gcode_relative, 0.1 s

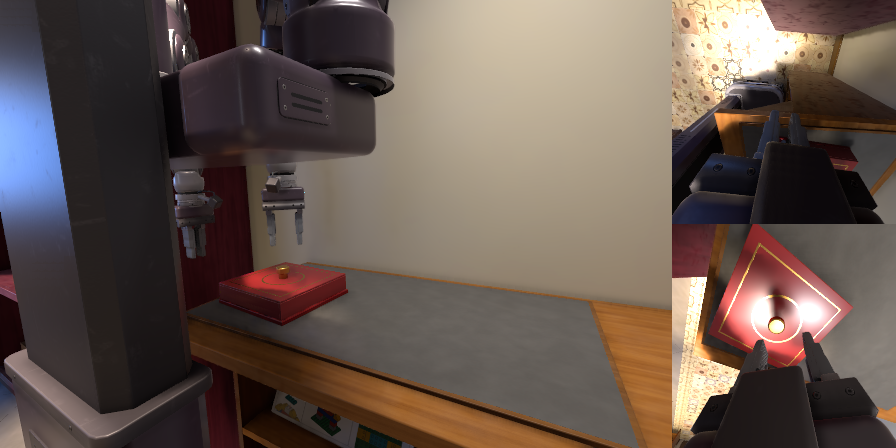R 291 115 153, 0 0 -100, 63 -78 0, 52. L 213 358 116, 0 0 -100, 99 -10 0, 16. Base. Camera -289 -400 300, 83 53 -15, 54 -84 -4

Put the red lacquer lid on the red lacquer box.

T1 G91 G1 X4.2 Y-13.7 Z5.0 A0.1 B-0.1 C0.0 S51.8
